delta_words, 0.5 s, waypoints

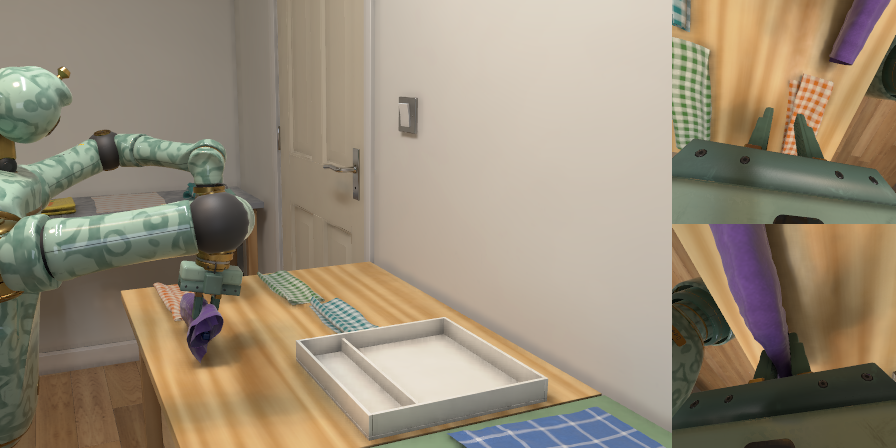R -255 474 1270, -18 98 -8, 93 19 30, 16. L -276 398 1528, 3 99 -10, -92 -1 -40, 30. Base. Camera 521, 0 21 98, 100 1 0

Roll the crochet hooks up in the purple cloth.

R left 7 up 19 tipnear 4 ccw 4 tipleft 14 close 4 L right 0 B500500500
